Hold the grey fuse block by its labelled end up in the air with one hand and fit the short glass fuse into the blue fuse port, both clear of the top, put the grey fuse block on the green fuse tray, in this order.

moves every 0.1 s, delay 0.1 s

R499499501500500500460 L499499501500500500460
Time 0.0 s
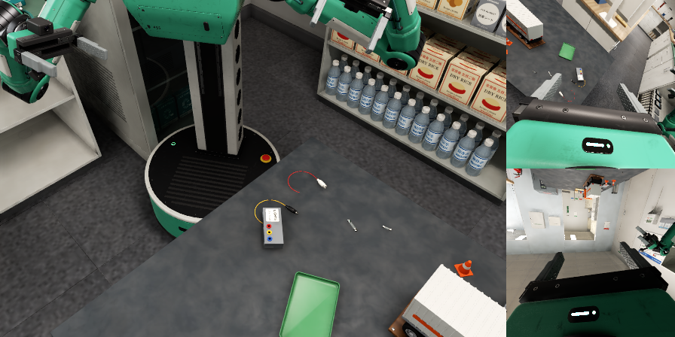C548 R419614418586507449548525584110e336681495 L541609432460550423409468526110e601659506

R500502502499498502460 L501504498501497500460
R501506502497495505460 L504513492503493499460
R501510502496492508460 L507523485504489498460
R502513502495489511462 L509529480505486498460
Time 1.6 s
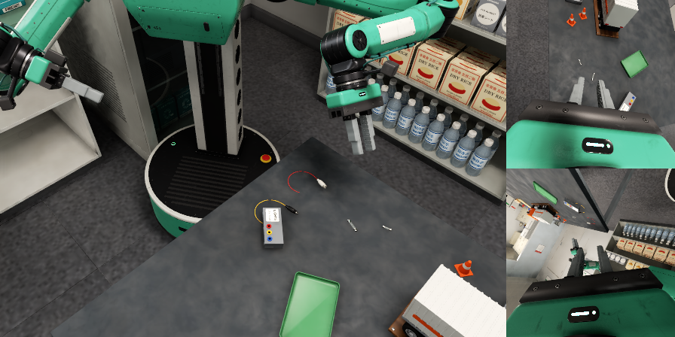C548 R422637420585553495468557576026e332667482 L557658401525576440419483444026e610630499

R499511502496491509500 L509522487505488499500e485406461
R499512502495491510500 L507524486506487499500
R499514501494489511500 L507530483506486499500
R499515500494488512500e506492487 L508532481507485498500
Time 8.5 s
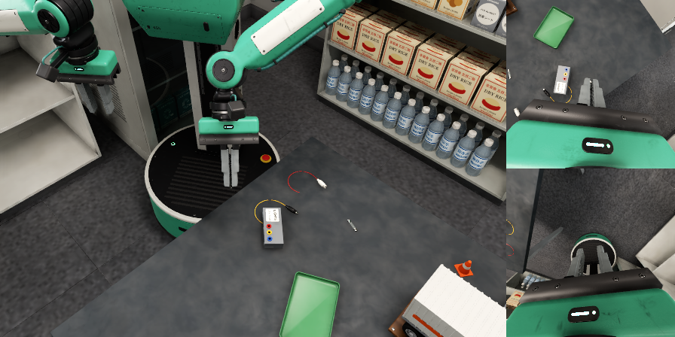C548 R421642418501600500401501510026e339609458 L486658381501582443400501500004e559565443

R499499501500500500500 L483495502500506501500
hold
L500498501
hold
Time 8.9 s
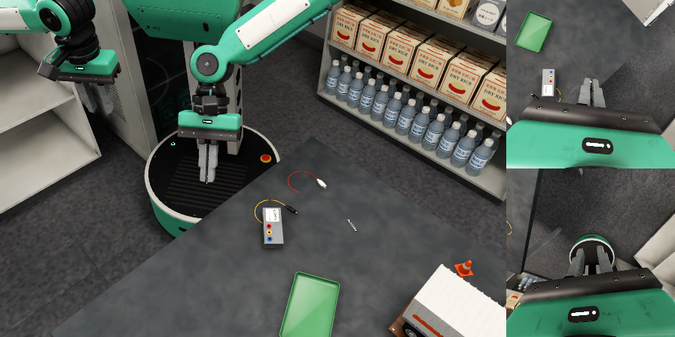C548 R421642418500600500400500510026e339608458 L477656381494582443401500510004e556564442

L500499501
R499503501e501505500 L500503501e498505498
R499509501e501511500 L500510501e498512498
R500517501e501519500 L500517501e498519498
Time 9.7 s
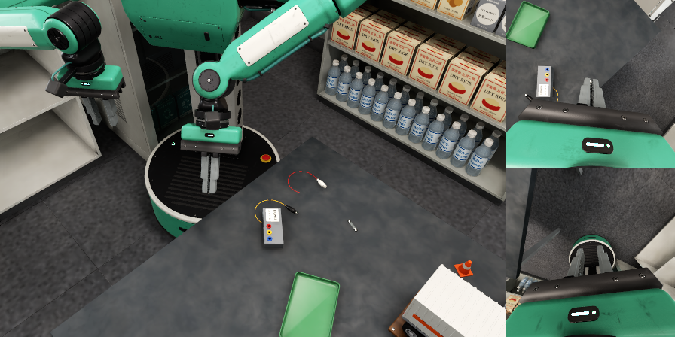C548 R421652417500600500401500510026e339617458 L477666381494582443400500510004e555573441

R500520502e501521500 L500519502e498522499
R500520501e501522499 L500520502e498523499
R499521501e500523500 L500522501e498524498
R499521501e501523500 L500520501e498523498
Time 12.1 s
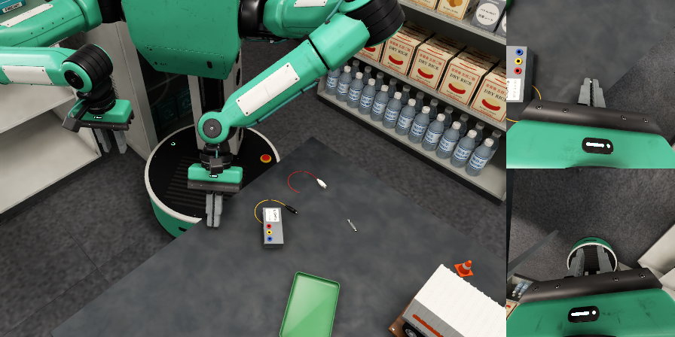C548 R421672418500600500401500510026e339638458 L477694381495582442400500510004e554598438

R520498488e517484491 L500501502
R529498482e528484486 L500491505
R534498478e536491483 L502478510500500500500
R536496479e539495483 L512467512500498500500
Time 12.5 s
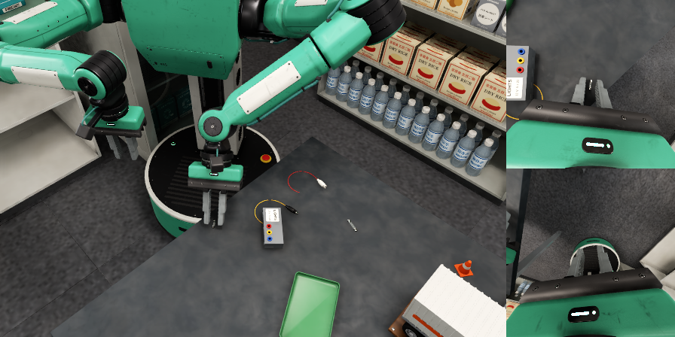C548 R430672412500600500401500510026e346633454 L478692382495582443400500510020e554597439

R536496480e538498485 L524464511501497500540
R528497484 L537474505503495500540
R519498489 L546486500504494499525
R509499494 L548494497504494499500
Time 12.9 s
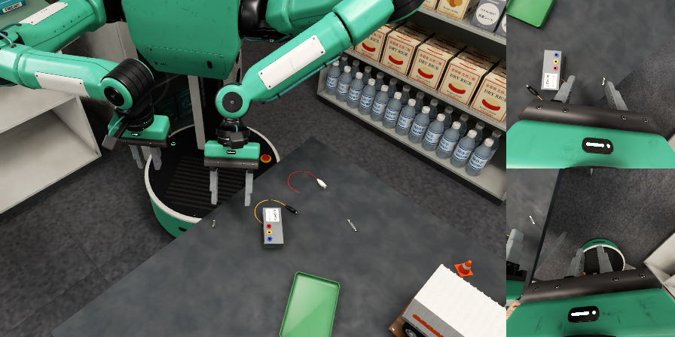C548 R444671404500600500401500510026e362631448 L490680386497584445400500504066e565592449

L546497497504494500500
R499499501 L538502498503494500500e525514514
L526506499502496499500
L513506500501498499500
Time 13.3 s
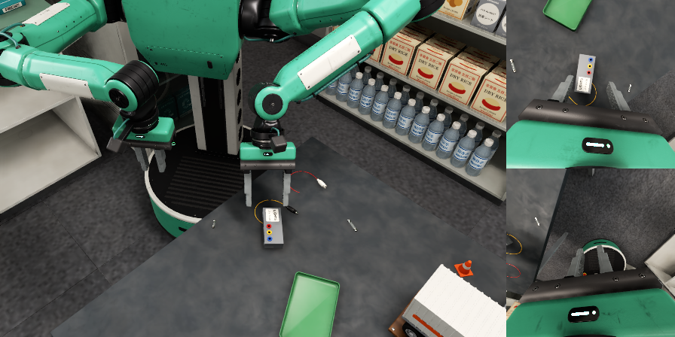C548 R445671403500600500401500510026e364631447 L508680385502586449400500496066e579596458

hold
hold
hold
L499511501
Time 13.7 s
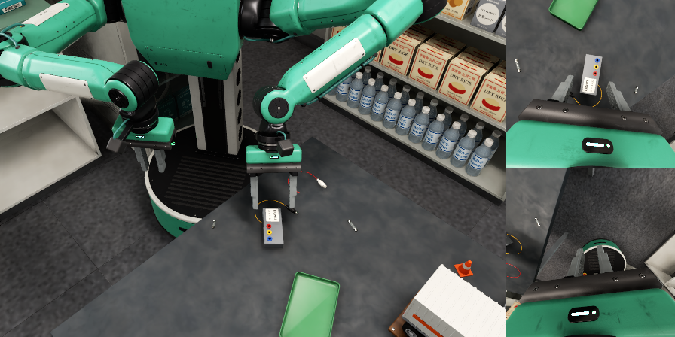C548 R445671403500600500401500510026e364631447 L510681385502587450400500495066e581598459

L498523500
L498527500
L499521501
L500511502
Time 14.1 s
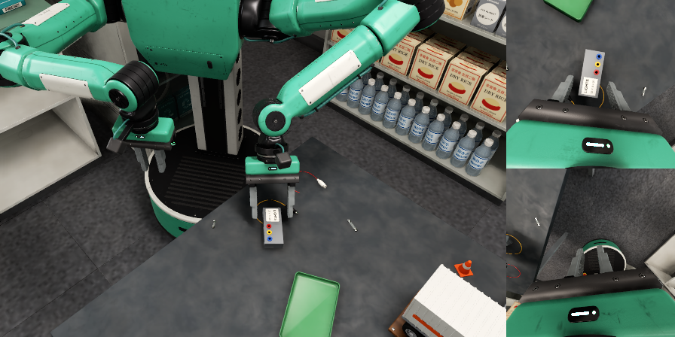C548 R445671402500600500401500510026e364631447 L510690384503587450400500495066e579600456

L500503502
hold
hold
L499498501500501500460
L499498501500501500460
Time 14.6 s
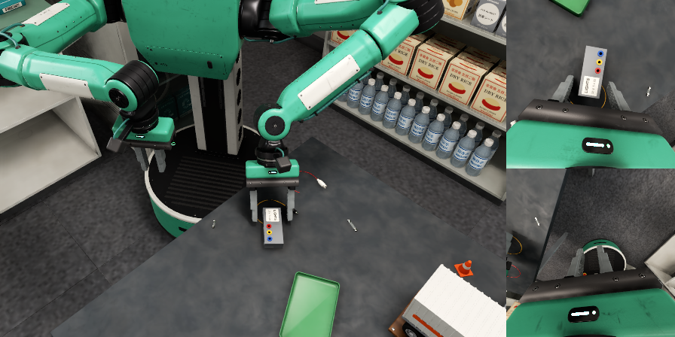C548 R445671403500600500401500510026e364631447 L510692384503587450400500495066e579601455

R500499501 L499499501500500500460
L499499501500500500490
L500497501500500500490
L500487501500500500490
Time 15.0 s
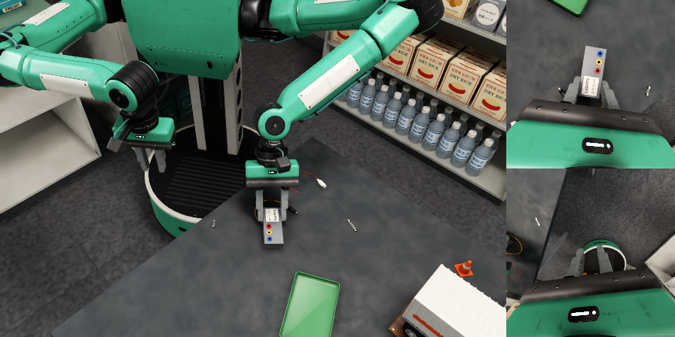C548 R445671403500600500401500510026e365631447 L510692384502587450400500496040e579601455

L500474501
L501462502499504501500
R500499501 L502458503498509503500
R509501495 L503460505497513505500e528511527
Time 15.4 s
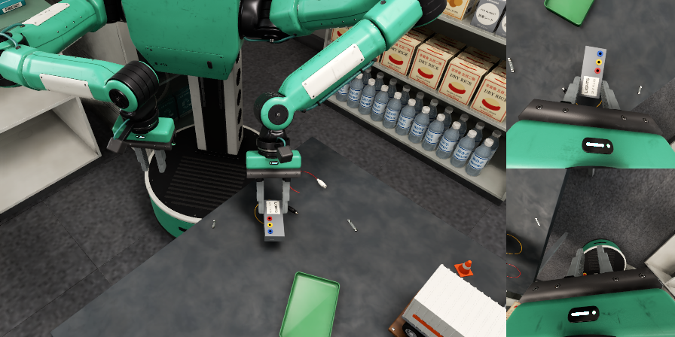C548 R445671402500600500401500510026e365631447 L510683384500586450400499498040e581598460

R519504489 L504465505496515507500
R529507482 L505468505496515507500
R534508478 L505468505497515506500
R537509477 L504467505497516506500
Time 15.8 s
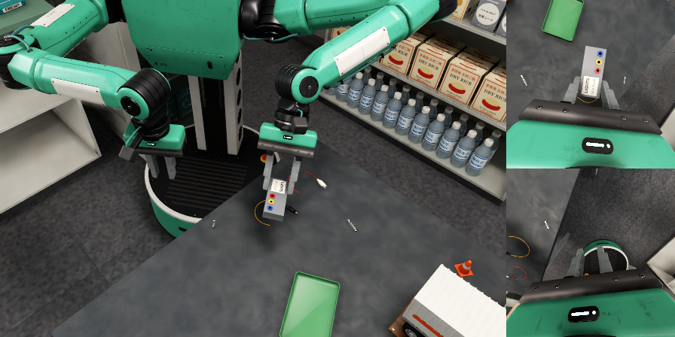C548 R453673398500600500401500510026e373631445 L512668386482583447402491519040e594605472

R538510477 L504467506496516507500
R537513477 L504467507496516507500
R533516480 L504468507497515506500
R524516485 L504467506497515506500
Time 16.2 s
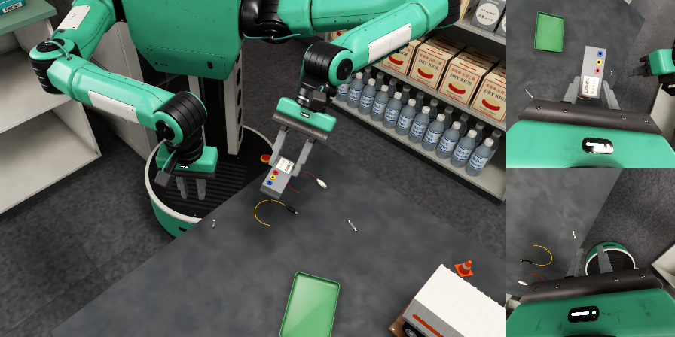C548 R470678388500600500401500510026e395632444 L514654388461577450411483542040e602614481

R515513490 L504467507496515506500
R507507495 L504467507496516507500
L504470507497515506500
L503474506497512505500
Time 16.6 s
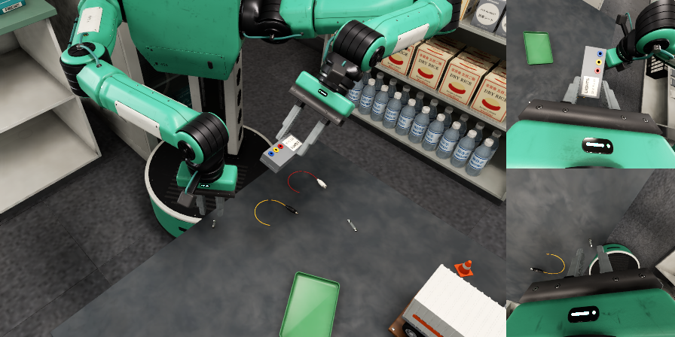C548 R478683383500600500401500510026e408635445 L516640391444570457425478562040e605620485

L501482505498508503500
L500490503499504502500
hold
hold
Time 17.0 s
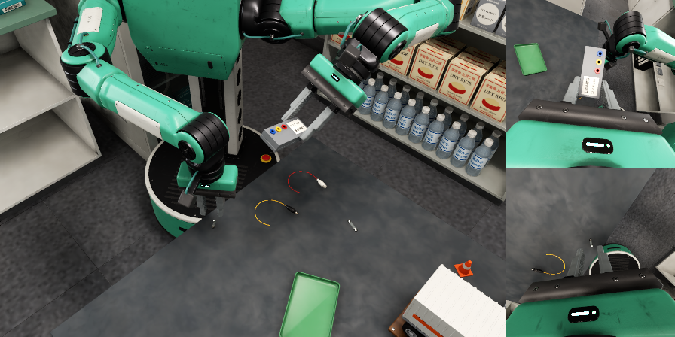C548 R478683383500600500401500510026e408635445 L517632392435566463435476572040e605621485

hold
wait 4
R500511508 L499499502
R500522514501501500500
R500525513 L499499501
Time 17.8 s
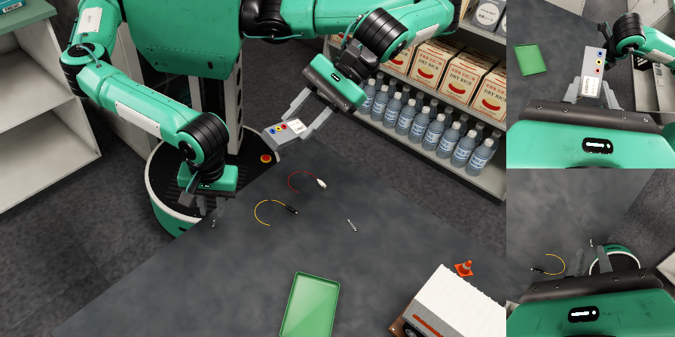C548 R478685383500600500401500510026e406636445 L517632392435566463435476572040e605622485

R500521508
R500516504
R499509502
R499504502
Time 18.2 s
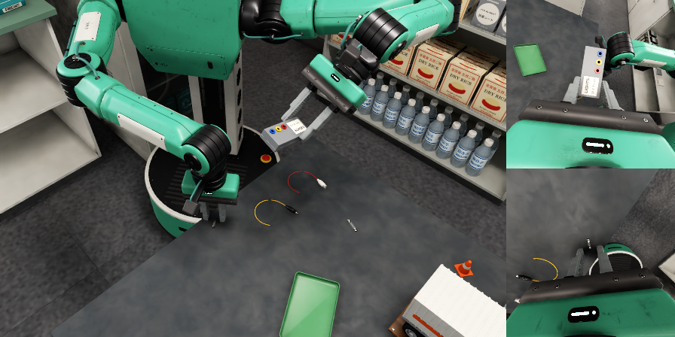C548 R478695387500600501401500511026e404641444 L517633392435566463435476572040e605622485

hold
hold
R499502501
R499503501500500500500
R499504501
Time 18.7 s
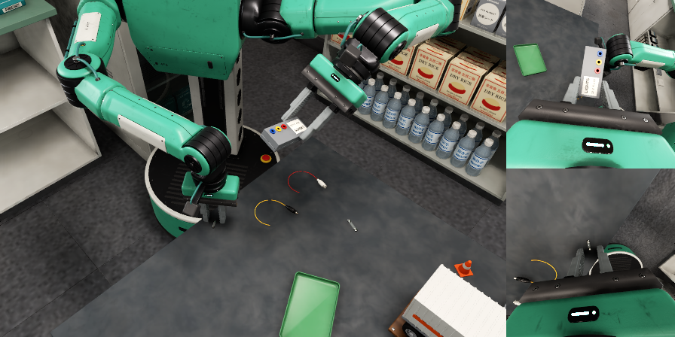C548 R478696387500600500401500511026e404642444 L517632392435566463435476572040e605622485

hold
hold
R499502501
R499500500500500500474
R498499500
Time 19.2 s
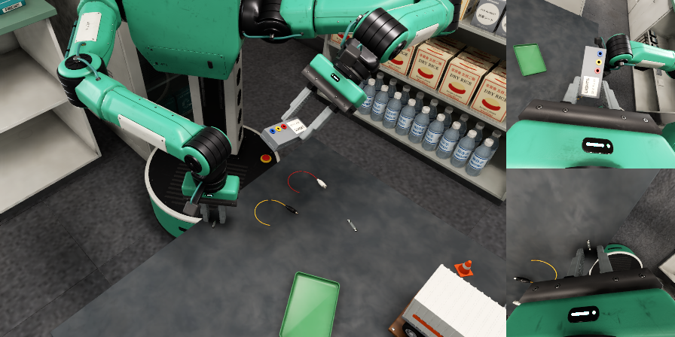C548 R478696387500600500401500511023e404642444 L517633392435566463435476572040e605622485

hold
hold
R499497502 L498500503
R500486502 L495507506
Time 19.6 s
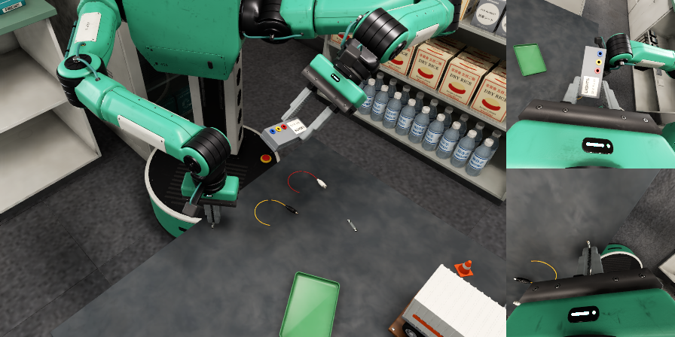C548 R478696387500600500401500511004e404642444 L517633392435566463435476572040e605622485

R500473502501500499500 L491516509
R502466503504504496500 L487523512500501500500
R503466504506509493500 L485528514
R504470504508512491500 L487525513
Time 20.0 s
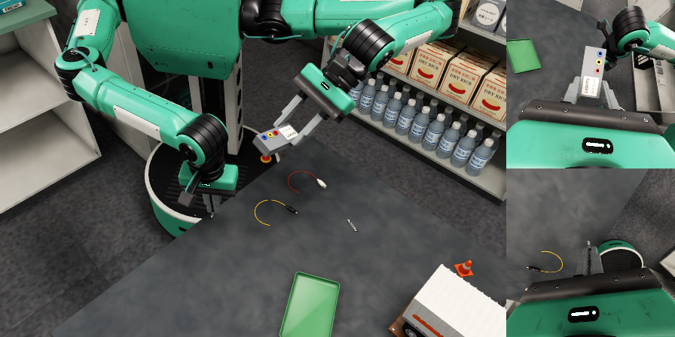C548 R478685387503600504401503515004e404637444 L513641396434566463435476572040e606624486

R504475504509512490500 L490517510
R505478504509512490500 L495508506
R505478504509513491500
R506477504509513490500
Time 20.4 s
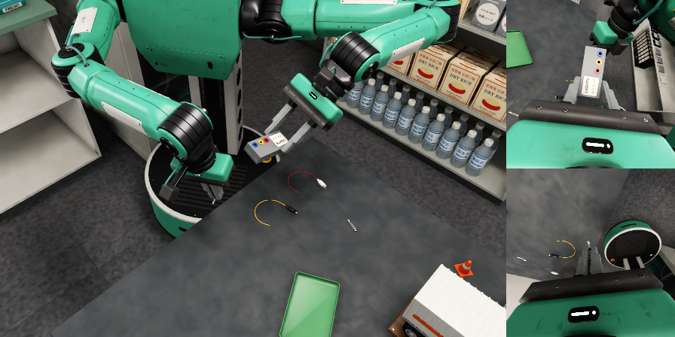C548 R481674388519597515407513534004e404635444 L510647399434566463435476572040e607627487

R505477504509512490500 L499498501
R505478504509512490500
R505477504509513490500
R505477504509513490500
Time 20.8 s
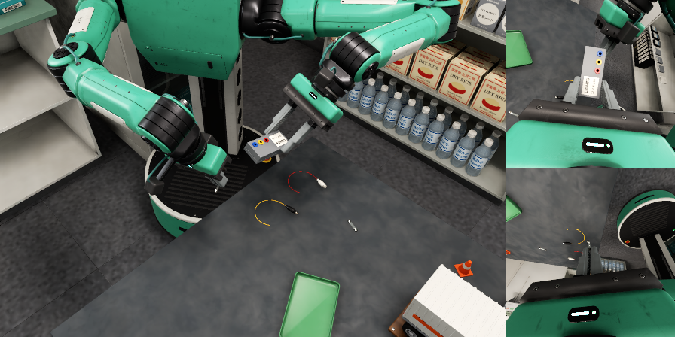C548 R483665389536590523417519553004e402635444 L510647399434566463435476573040e607627487

R505476503509512490500
R505476503509512490500
R505476503509512490500
R505477503508512490500
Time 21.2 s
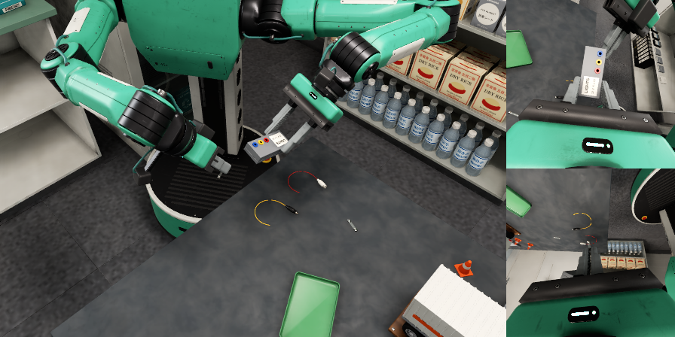C548 R486655390553581527432521570004e398635444 L510647399434566463435476572040e607627487

R505476503509513490500
R504476502509513490500
R504476502509512490500
R505476502509512490500
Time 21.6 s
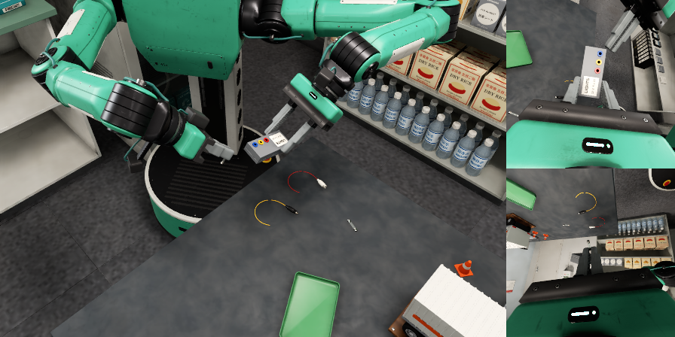C548 R488645391568569525450519584004e393637443 L510647399434566463435476572040e607627487

R505475502509513490500
R504475501508513489500
R504476501508512489500
R504476501509512490500
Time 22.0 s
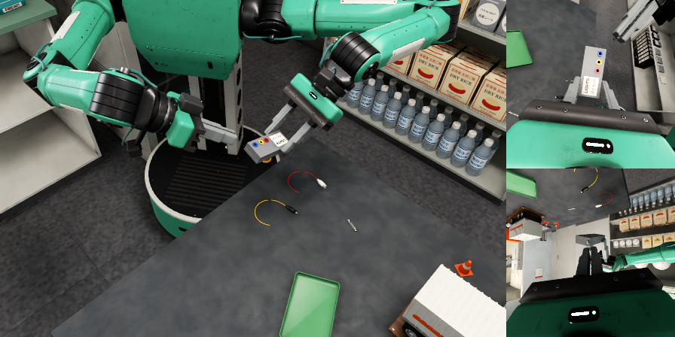C548 R490635391582554519469513594004e387640443 L510647399434566463435476573040e607627487

R505476501509513490500
R506479501508512490500
R510484501507511491500
R515497501505507494500
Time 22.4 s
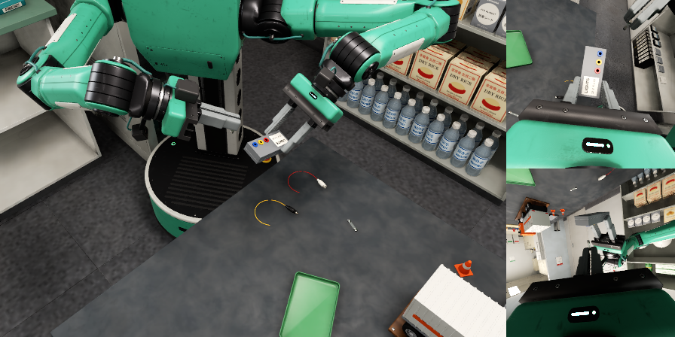C548 R493626391591540510488503599004e382643444 L510647399434566463435476573040e607627487

R517508502
R511508502
R503502502
hold
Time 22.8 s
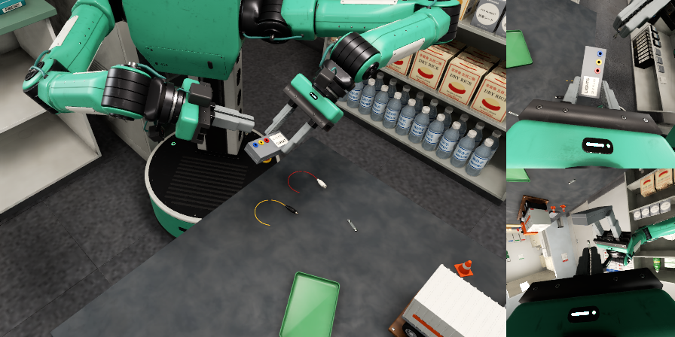C548 R499628391593537507492500600004e384645443 L510647399434566463435476572040e607627487

hold
R506503502
R512508503
R513510504
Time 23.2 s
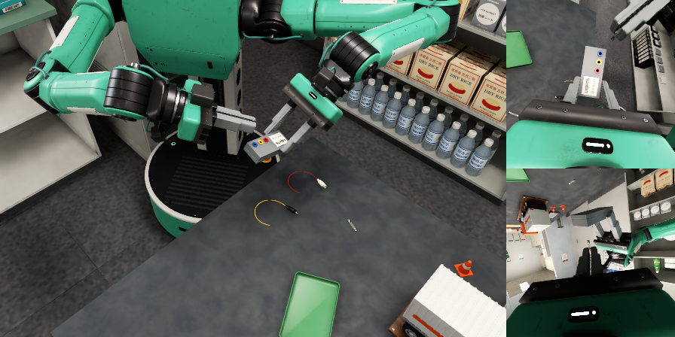C548 R501629391593537507492500600004e385646443 L510647399434566463435476572040e607627487

R509508503
R504506502
R499504501
R497503501
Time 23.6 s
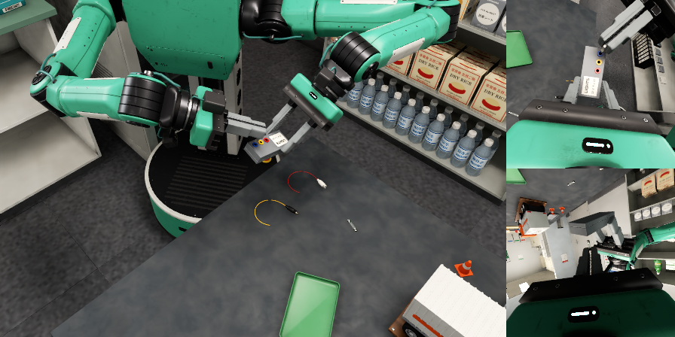C548 R504633392593537507492500600004e387648443 L510647399434566463435476572040e607627487

R498502502
R499501502
hold
hold
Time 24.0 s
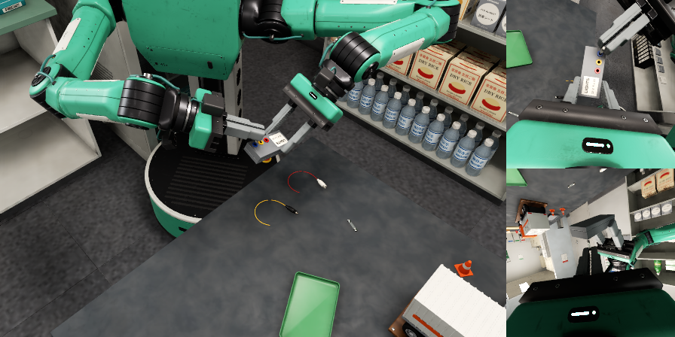C548 R504634392593537507492500600004e387649443 L510647399434566463435476572040e607627487

hold
R498501501
R497503501
R497503502
R498502502
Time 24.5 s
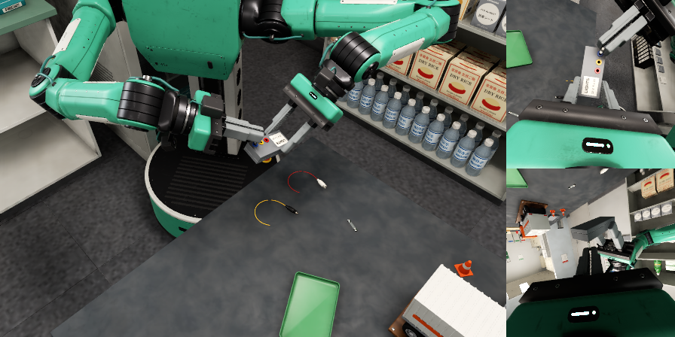C548 R503635392593537507492500600004e386649443 L510647399434566463435476572040e607627487

R498503501
R497503501
hold
hold
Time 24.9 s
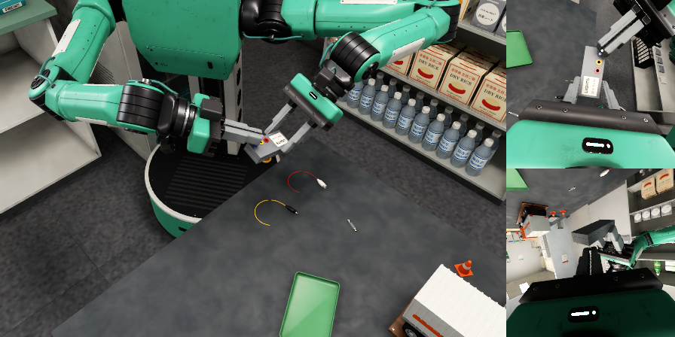C548 R503636392593537507492500600004e386651444 L510647399434566463436476573040e607627487

hold
R498501501500500500508
R497503501
R497504501
R497503501500500501508 L500498501500499500500
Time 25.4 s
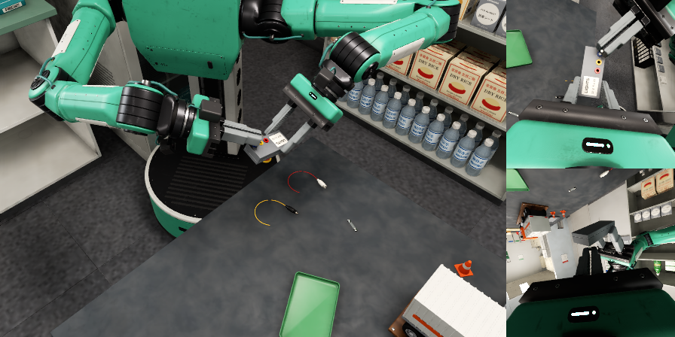C548 R502637392593537507492500600004e385651444 L510647399434566464436476573039e607627487

R498502502 L500498502
R499500502500500500500
hold
hold
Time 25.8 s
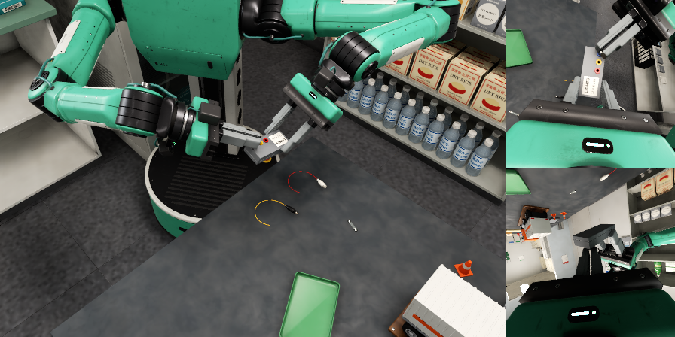C548 R502638392592537507492500600005e385652444 L510647399435566463435476572039e607627487

R498499501500500499500
R498500501501501498500
hold
hold
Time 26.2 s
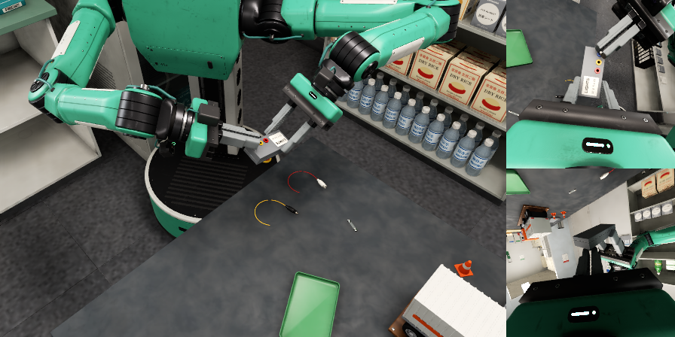C548 R502639391593536507493499600005e384653444 L510647399435566463435476572039e607627487

R499499502
hold
R498499501500500500510
R498499501500500500508
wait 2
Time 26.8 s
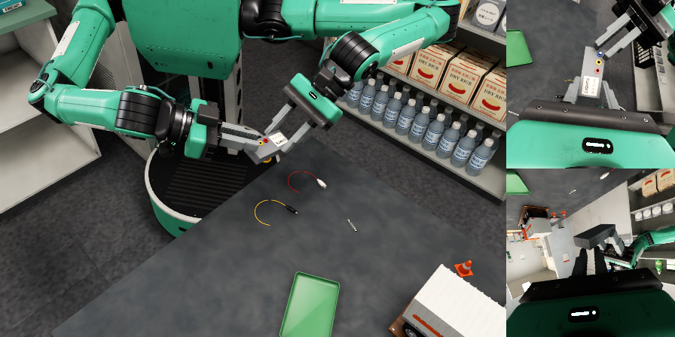C548 R502639391593536507493499600015e384653444 L510647399435566463435476572039e607627487

R499498502 L499499501
R492492501
R483486500
R473481500
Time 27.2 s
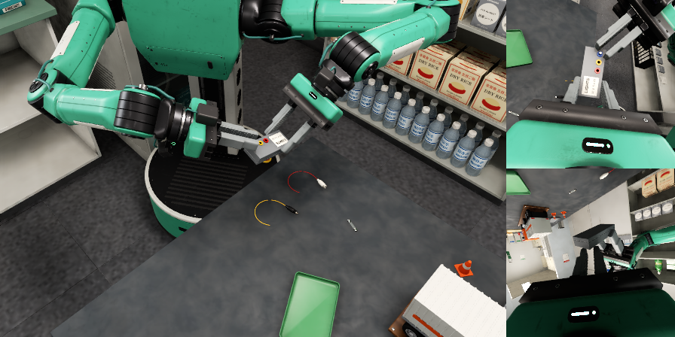C548 R501638391593536507493499600013e383653444 L510647399435566463435476572039e607627487

R469480500 L500499500
R473482500 L502505490500497498500e497497493
R481486500 L506512477501494496500
R490493500 L509518466502492494500
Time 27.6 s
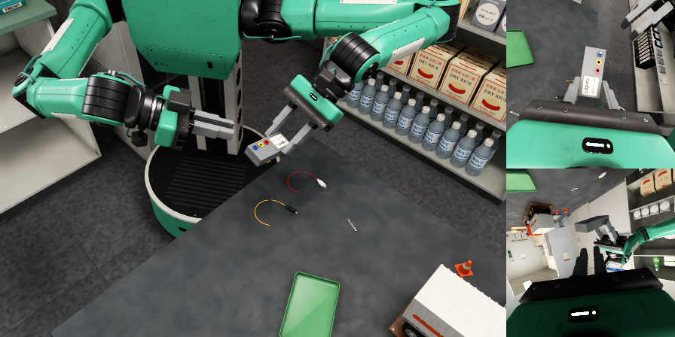C548 R489630391593536507493499600013e376650445 L510648397436567462433477571039e607627486

L512521459502490493500
L513523455502489492500
L513523454501488492500
L513523455501488492500
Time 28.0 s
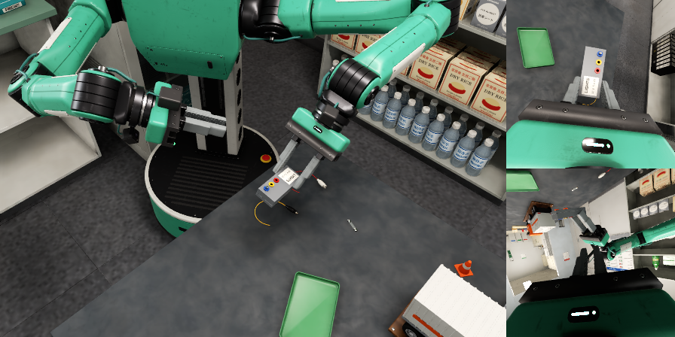C548 R487629390593536507493499600013e374649445 L516658380448574457423481561039e601617477

L513523455502488492500e473480468
L514523455502488492500e470484465
L513523455501488492500e468487465
L513521457501489492500
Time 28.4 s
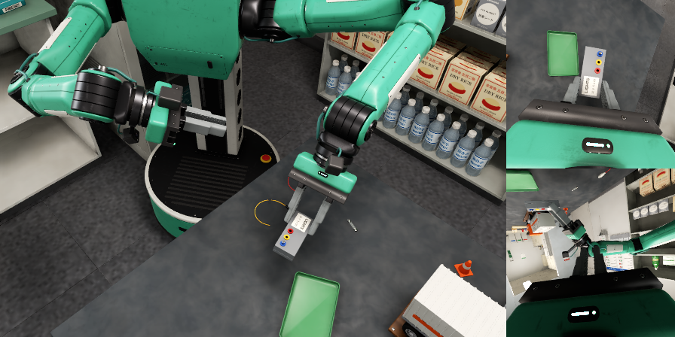C548 R487629390593536507493499600013e374649445 L522669360465581453412489546039e590608464

L512521458502489492500
L510516466501491493500
L507511477500494495500
L504504489500496498500
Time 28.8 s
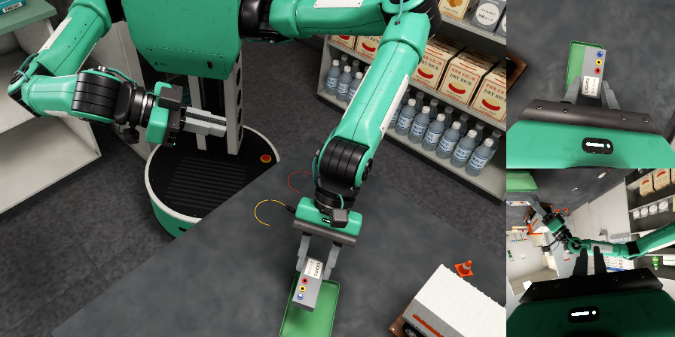C548 R487629390593536507493499600013e374649445 L527678342482585451405498532039e576604450

hold
hold
hold
hold
hold
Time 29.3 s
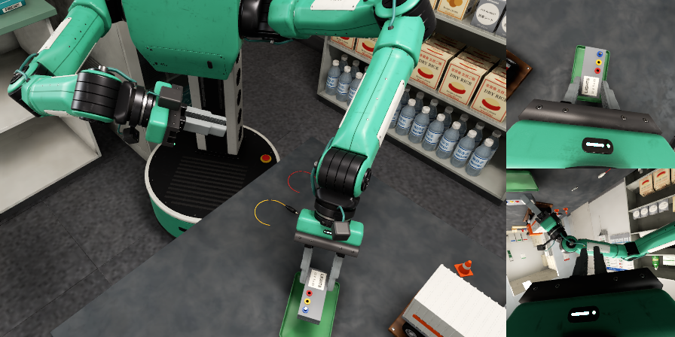C548 R487629390593536507493499600013e374649445 L529679339485586451404499528039e574604448

hold
L500498501
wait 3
L500508501
L499518500499501499500
L499523499
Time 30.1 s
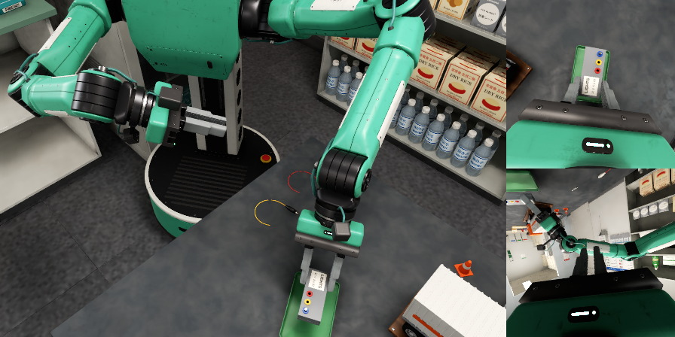C548 R487629390593536507493499600013e374649445 L529681339485586451404499528039e574605448

L499522499
L499516500
L500512501e499511494
L500507502
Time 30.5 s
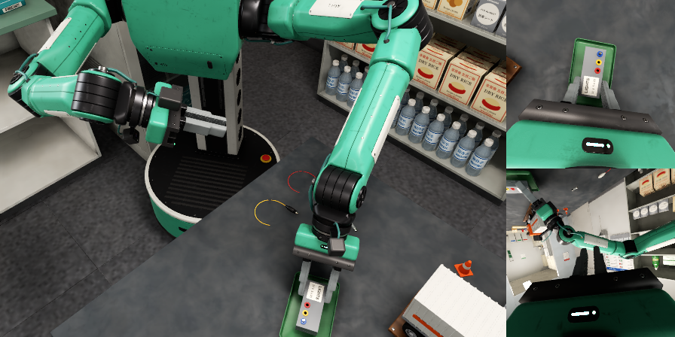C548 R487629390593536507493499600013e374649445 L529690338485586451404500529039e572608445

L500505502
hold
hold
hold
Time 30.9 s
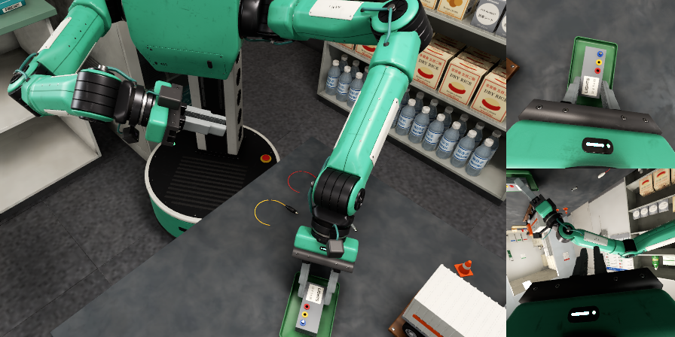C548 R487629390593536507493499600013e374649445 L529692338485585450404501529039e572609445

hold
L500505502501500500510
L500505502501500500508
hold
hold
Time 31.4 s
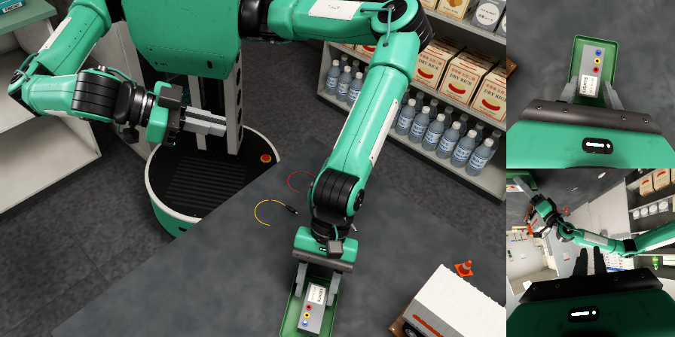C548 R487629390593536507493499600013e374649445 L529693338486586450404501529047e572609444

L499496502
L499485502
L500471503499500499500
L502459509
